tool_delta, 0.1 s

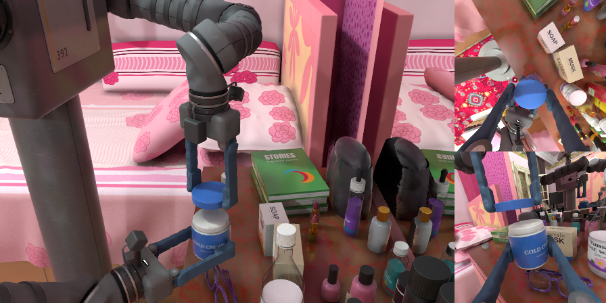R -33 498 597, 79 0 61, 61 0 -79, 68. L -34 400 615, -1 100 1, 77 1 -64, 70. Camera 598, -1 46 89, 100 1 0

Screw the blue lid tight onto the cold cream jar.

R501500500500500500491 L483510506499500495490
